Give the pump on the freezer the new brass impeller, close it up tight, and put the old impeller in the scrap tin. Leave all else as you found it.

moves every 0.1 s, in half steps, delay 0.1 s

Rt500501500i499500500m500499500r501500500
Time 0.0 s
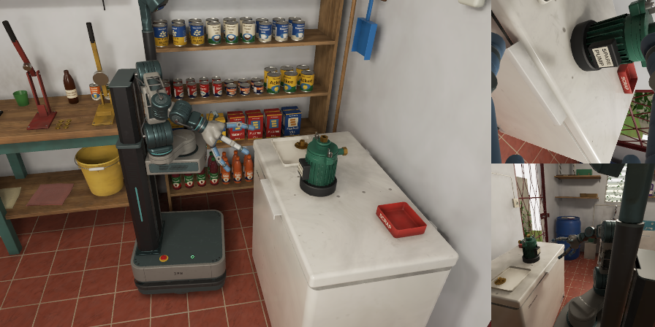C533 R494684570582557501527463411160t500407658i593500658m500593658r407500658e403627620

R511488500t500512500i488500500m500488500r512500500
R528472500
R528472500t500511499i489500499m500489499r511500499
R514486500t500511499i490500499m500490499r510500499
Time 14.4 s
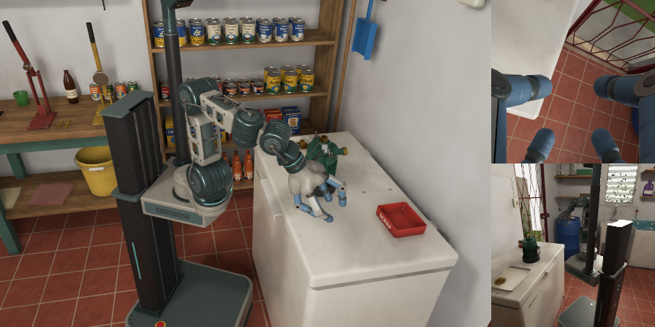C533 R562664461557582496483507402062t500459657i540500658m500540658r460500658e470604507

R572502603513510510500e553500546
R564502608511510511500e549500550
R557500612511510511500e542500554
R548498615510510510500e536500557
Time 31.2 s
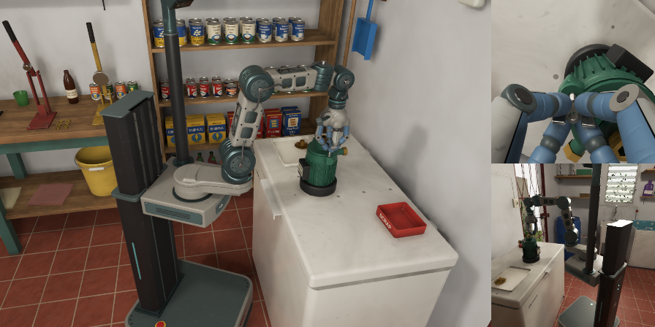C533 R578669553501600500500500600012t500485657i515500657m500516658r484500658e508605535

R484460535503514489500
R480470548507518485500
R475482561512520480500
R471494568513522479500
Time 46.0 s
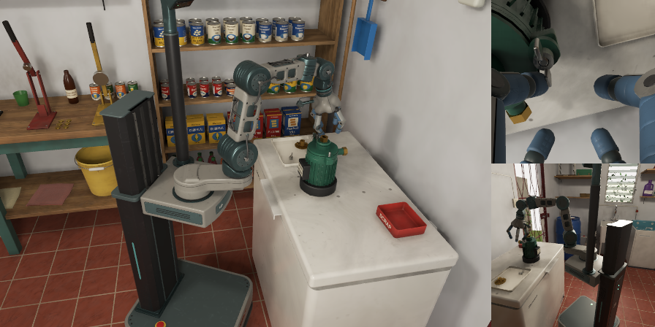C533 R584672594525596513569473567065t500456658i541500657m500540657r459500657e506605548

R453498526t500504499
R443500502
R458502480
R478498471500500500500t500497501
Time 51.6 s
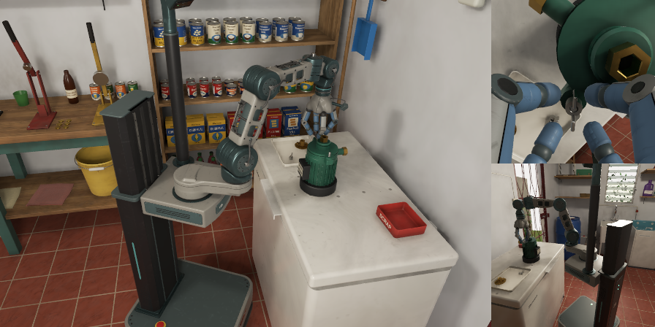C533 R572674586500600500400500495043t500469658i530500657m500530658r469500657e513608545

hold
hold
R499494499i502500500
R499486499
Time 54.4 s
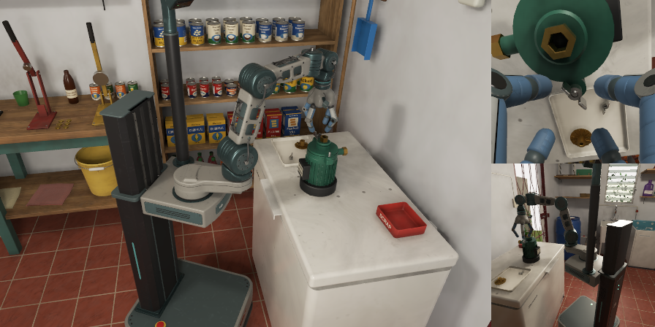C533 R572666585504600504436499577062t500459658i540500657m500540658r460500657e509606544

R500496500503536500500
R499498499503536500500
R499498499503536500500
R500496500503536500500
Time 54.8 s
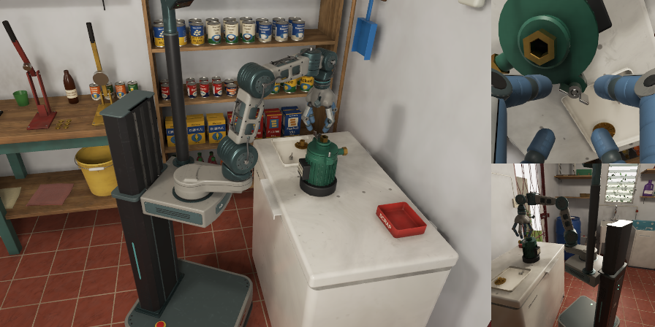C533 R572665585505600505459497591062t500459658i540500657m500540658r460500657e508606544

R500496500504536499500
R499498499504536499500
R499498499504536501500
R500498500504536501500
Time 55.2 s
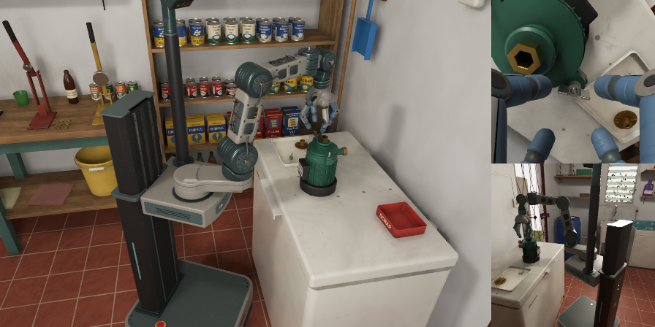C533 R572665585507600506485495599062t500459658i540500657m500540658r460500657e507605543

R500498500503536500500
R497498500503536500500
R497498500503536500500
R499500499504536501500
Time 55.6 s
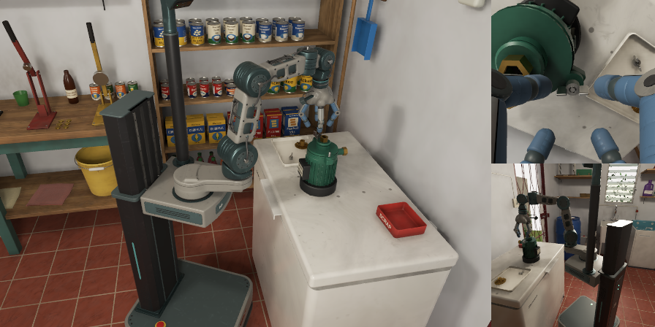C533 R572664585509599507512492599062t500459658i540500657m500540658r460500657e505605543

R499500499506536500500
R499498499504536499500
R499498499503534500500
R499500499504534501500
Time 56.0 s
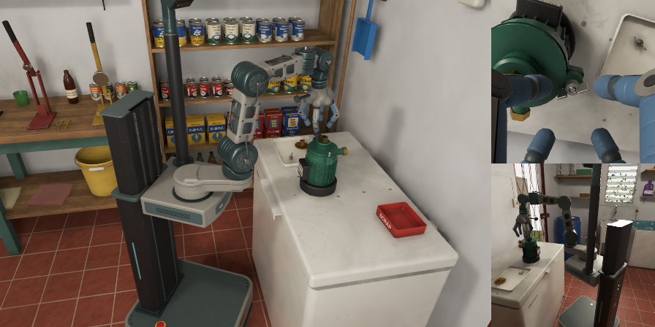C533 R572664585511599507538489592062t500459658i540500657m500540658r460500657e503604543

R499500499506536500500
R499500499506536500500
R497500500504536501500
R500502500504536501500
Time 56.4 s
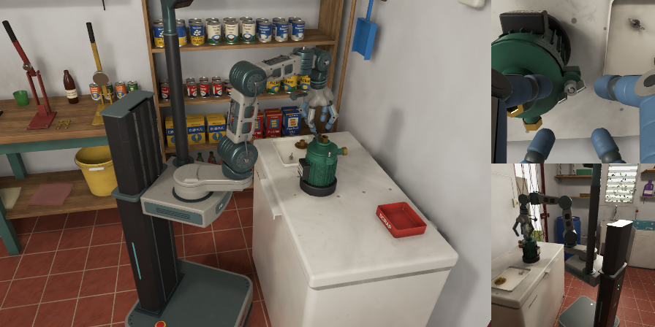C533 R571664585512599508561486578062t500459658i540500657m500540658r460500657e502604543

R499500499506536500500
R499500499506536500500
R499500499506536500500
R499500501506534500500
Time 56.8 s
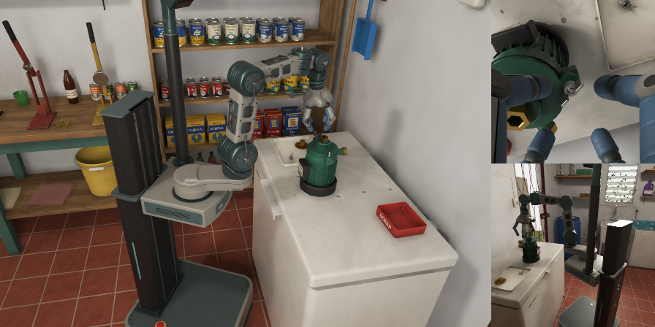C533 R571665585514599508580484558062t500459658i540500657m500540658r460500657e500604543

R497500500507532501500
R499502499506530503500
R500502497504526501500
R500500500503522500500
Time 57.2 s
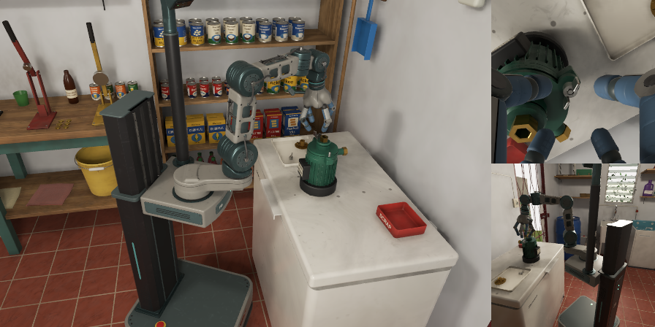C533 R571665585515598509591483538062t500459658i540500657m500540658r460500657e499604542

R499500499503520500500
R499500499504518501500
R499500499504518501500
R499500499504518501500
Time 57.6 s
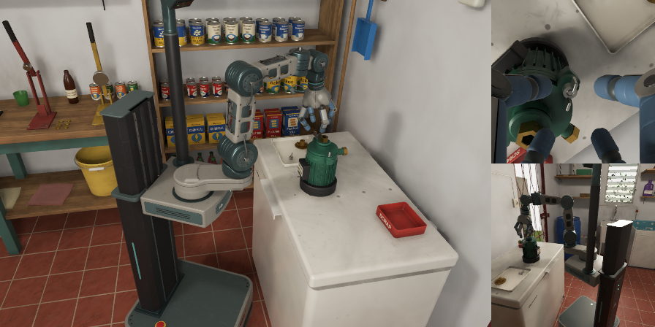C533 R571665585516598509596483524062t500459658i540500657m500540658r460500657e498604542

R500500500504518501500
R500502500503518500500
R500502500503520500500
R497500500504518501500
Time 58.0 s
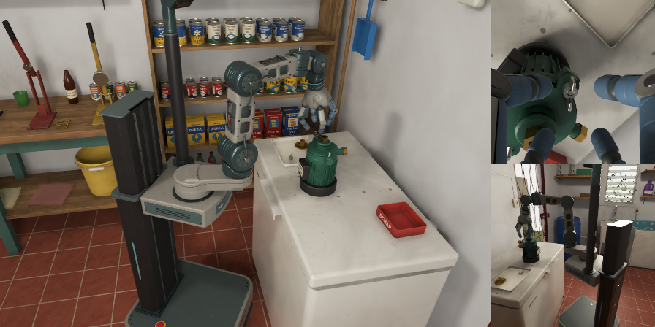C533 R571665585517598510598483509062t500459658i540500657m500540658r460500657e498604542

R499500499503510500500
hold
R499500501500500500500
hold
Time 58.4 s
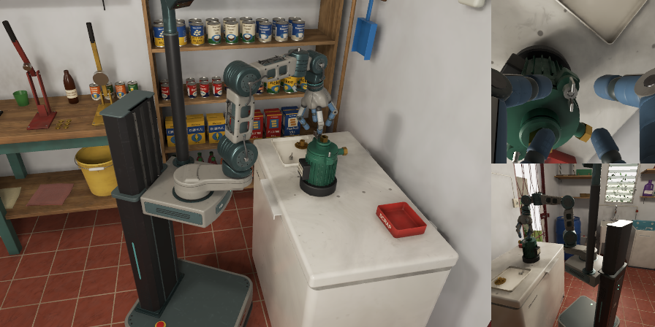C533 R571665585517598510598483504062t500459658i540500657m500540658r460500657e497604542

hold
R503512500499502504500t500505500i495500500m500495500r504500500
R504526501496502510500
R507532501491504514500t500505500m500495500r504500500
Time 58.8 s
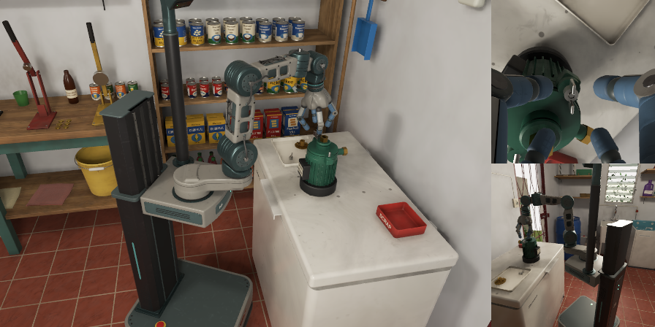C533 R571668585513599509599486504055t500463658i537500657m500537658r462500657e500604543

R508530503491504514500t500505500i495500500m500495500r504500500
R507528504491504514500t500505500i495500500m500495500r504500500
R506524503491504514500t500505500m500495500r504500500
R504522501494504511500t500505500i495500500m500495500r503500501
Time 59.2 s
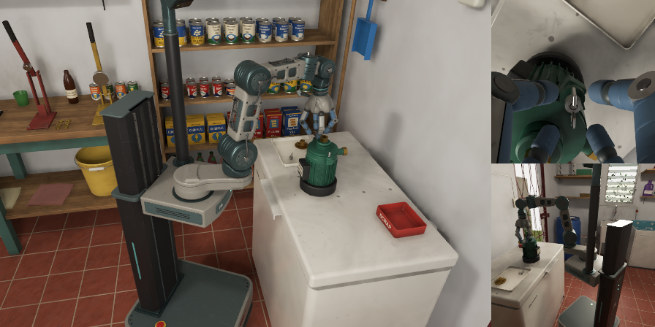C533 R572674585503600501600497501044t500469658i532500657m500532658r469500657e507605549

R503520500497502506500t500505500i496500500m500495500r503500501
R503514497t500505500i495500500m500495500r503500501
R503510497t500505500i495500500m500495500r503500501
R503506497501500501500t500505500i495500500m500495500r503500501
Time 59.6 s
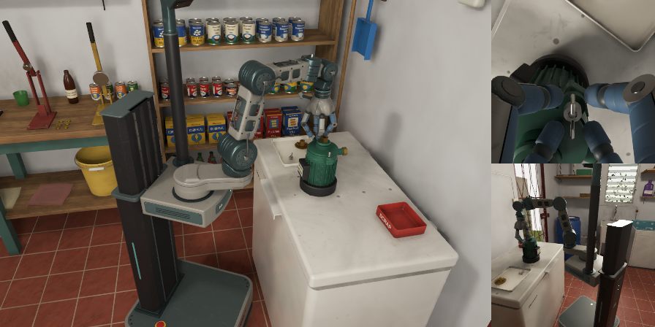C533 R572676586500600499600500500032t500475658i527500657m500526658r475500657e510606550

Rt500505500i495500500m500495500r503500501
R500502497t500505500i495500500m500495500r504500501
Rt500505500i495500500m500495500r504500500
Rt500505500i495500500m500495500r505500500
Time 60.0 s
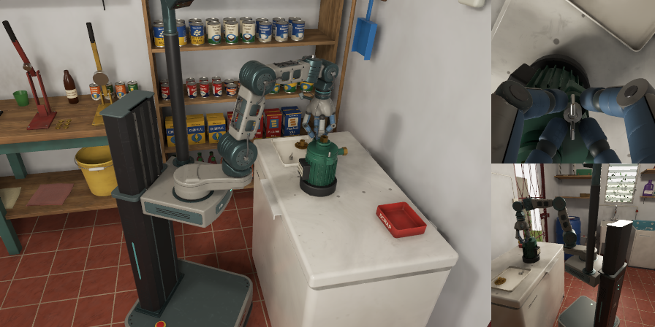C533 R572677585500600500600500500020t500481658i521500657m500520658r480500658e510606550

Rt500506500i495500500m500495500r505500500
Rt500501500i495500500m500495500r505500500
Rt500500499i499500500m500499500r505500500
Rt500505497i496500498m500495497r504500498
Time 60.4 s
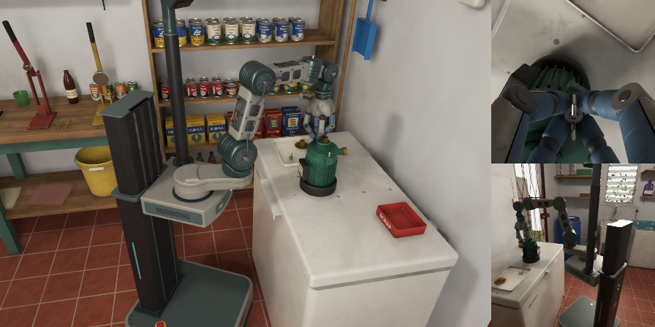C533 R572677585500600500600500500016t500483658i518500658m500517659r484500658e510606550

Rt500510496i490500495m500489494r509500495
R500500500500492500500t500510496i489500494m500488494r510500494
R501500501500456500500
R501500501500416500500
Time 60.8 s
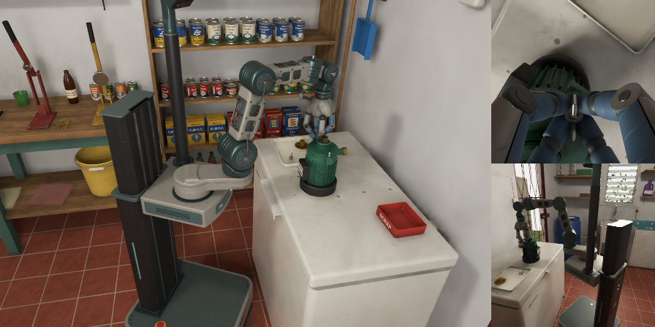C533 R572677585500600500599500514013t500484658i517500657m500516658r485500657e510606550

R500498500500396500500t500509496i489500495m500488494r510500494
R500498500500390500500t500510495i487500493m500488493r513500493
R499502501500528500500i482500492m500490495r521500490
Ri482499491m500499499r523499489
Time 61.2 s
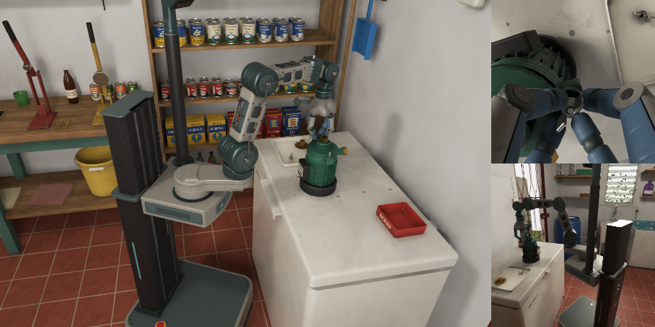C533 R573677586500600500586500550011t500480659i518500657m500510654r476500660e511607549

Rt500516493i487499493r523499489
Ri487498494m499496499r522498490
Rt500513494i487498494m499494498r521498490
R499502501501506501500t500514493i485498492m499492496r522498488
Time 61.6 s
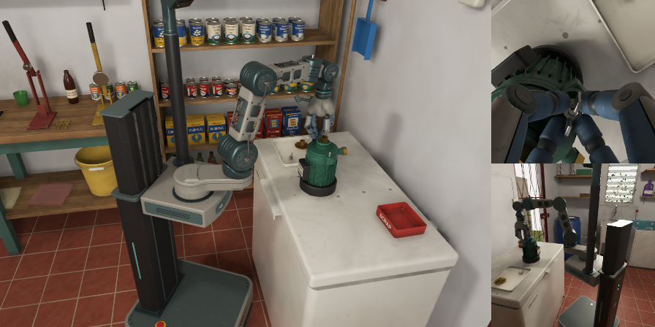C533 R573677585500600499594500535012t500483659i518500657m500514656r479500659e510606549

R499502501501520501500i485498492m499492496r522498488
R497500503503532500500i485497492m498492496r522497489
R499498501501534499500i485497492m498491496r519497490
R500496503500528500500t500512494i485497493m498489495r517497491
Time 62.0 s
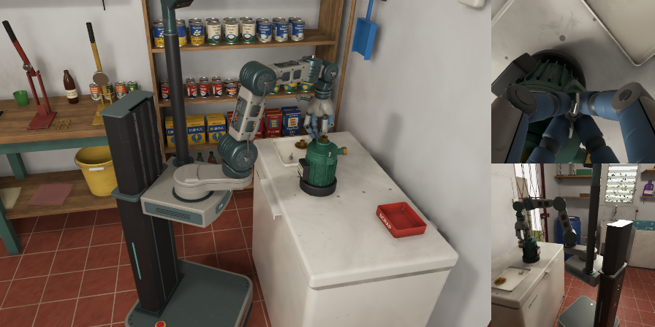C533 R572677585500600500599500517012t500484658i517500657m500515657r486500656e510606550

R501494501i485498492m499489494r514498492
R501490501i485497492m499488494r514498492
R501486501501502499500i485497492m499488494r514497492
R500484503i485497492m499488494r514497492
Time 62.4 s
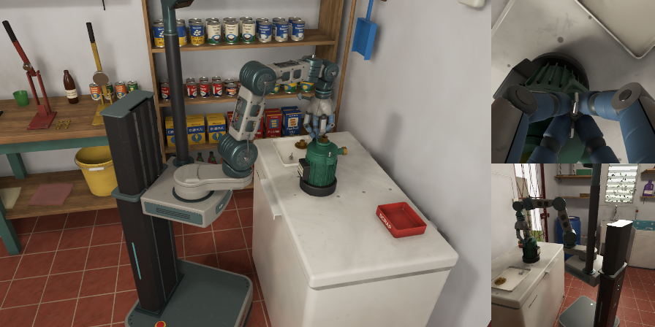C533 R572675585500600500599501510012t500485658i517500657m500515657r486500656e510606550

Ri485497492m499488494r514497492
R501498501i484497492m499488494r514497492
Ri484497492m499488494r514497492
Ri484497492m499488495r514497493
